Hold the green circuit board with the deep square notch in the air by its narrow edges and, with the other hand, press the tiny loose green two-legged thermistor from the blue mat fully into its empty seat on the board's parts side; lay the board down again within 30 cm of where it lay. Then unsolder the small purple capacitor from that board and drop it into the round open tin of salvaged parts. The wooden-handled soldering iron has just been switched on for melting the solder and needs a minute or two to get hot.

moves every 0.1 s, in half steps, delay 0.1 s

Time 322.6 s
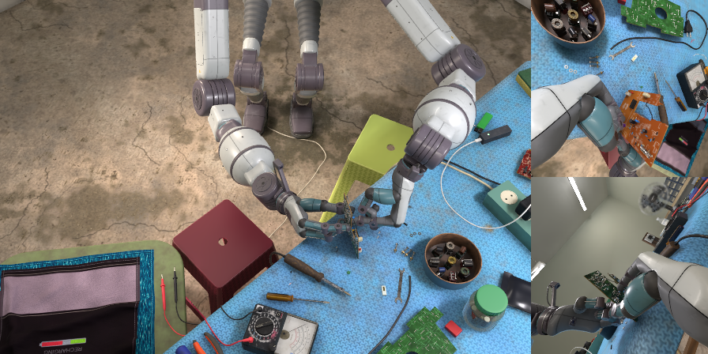C556 R548835447595477480474476406025t521524657i523586657m507553638e459877584 L554834446411544494458422546000t529446600i526439654m508445593e636826563

hold
hold
hold
hold
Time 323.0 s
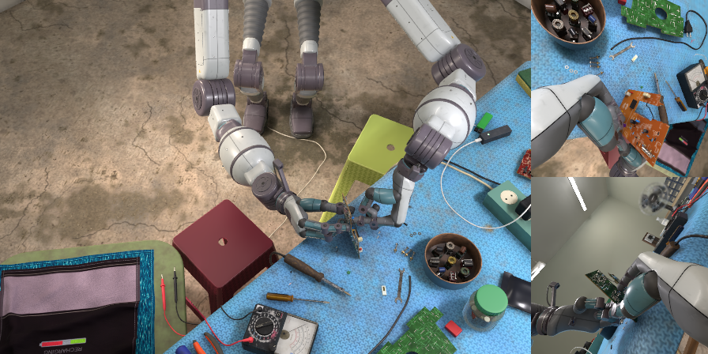C556 R548835447595477480474476406025t521525657i523586657m507553638e459877584 L554834446411544494458422546000t530446600i526440654m508445593e636826563

hold
hold
hold
hold
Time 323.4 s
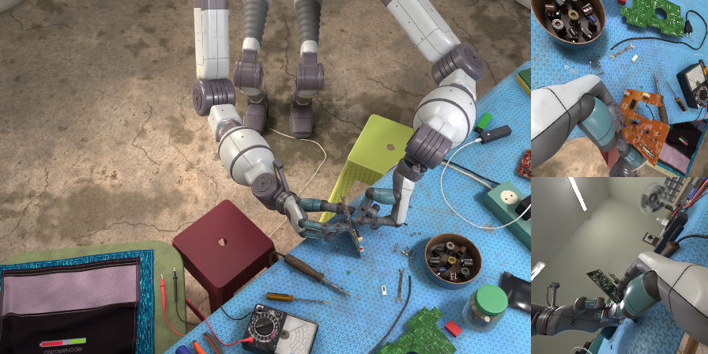C556 R548835447595477480474476406025t521525657i523586657m507553638e459877584 L554834446411544494458422546000t530446600i526440654m508445593e636826563

hold
hold
hold
hold
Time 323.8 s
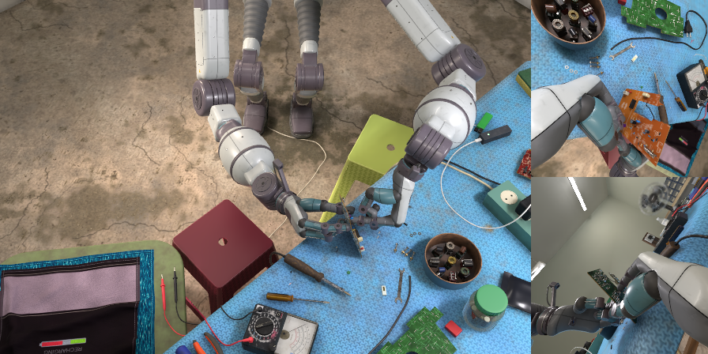C556 R548835447595477480474476406025t521525657i523586657m507553638e459877584 L554834446411544494458422546000t530446600i526440654m508445593e636826563

hold
hold
hold
hold
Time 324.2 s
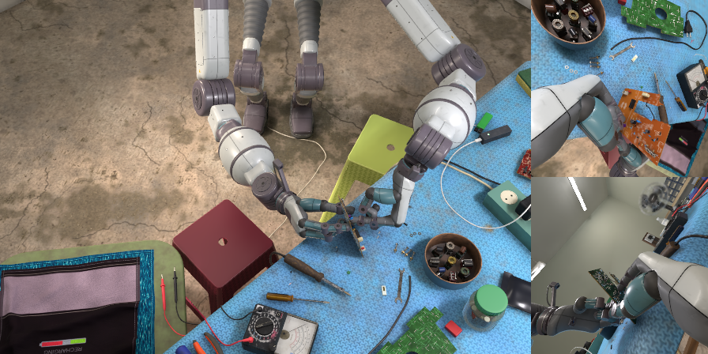C556 R548835447595477480474476406025t521525657i523586657m507553638e459877584 L554834446411544494458422546000t530446600i526440654m508445593e636826563

hold
hold
hold
hold
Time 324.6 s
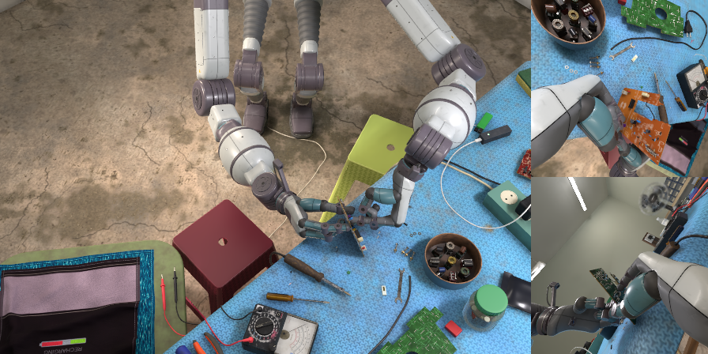C556 R548835447595477480474476406025t521525657i523586657m507553638e459877584 L554834446411544494458422546000t530446600i526440654m508445593e636826563

hold
L504498501
L508498499
L513496498
